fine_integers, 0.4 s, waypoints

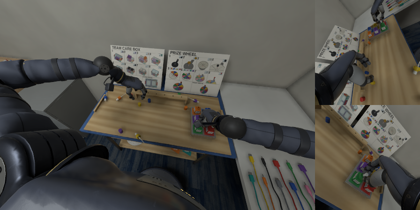R 454 -89 119, 5 0 -100, 94 34 4, 4, tips 15 36 124, 25 55 126, 7 55 125, -10 43 56, -22 42 51. L 429 279 193, 0 0 -100, -58 82 0, 33, tips 15 -23 124, 24 -71 125, 7 -71 125, -10 -40 66, -21 -39 60. Base. Head 23 53. Camera 118 28 625, 56 24 -79, 39 -92 0
45398,-8874,11914,17883,25359,414,357,1455,3630,12423,2480,5462,12574,653,5512,12472,-989,4292,5617,-2173,4171,5067,42942,27888,19256,-9494,29916,63,3339,1523,-2263,12391,2410,-7123,12484,688,-7082,12530,-964,-4041,6625,-2095,-3866,5976,0,0,0,4004,9175

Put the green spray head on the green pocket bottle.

45429,-8781,11716,27569,14006,126,0,1911,5137,11919,2235,4626,12264,552,4949,12256,-1048,4165,5677,-2136,4172,5060,43091,27878,19282,-9488,29914,-67,3277,1534,-2247,12393,2407,-7125,12481,683,-7047,12523,-1045,-4039,6631,-2064,-3869,5978,-1,2,2,4001,9175
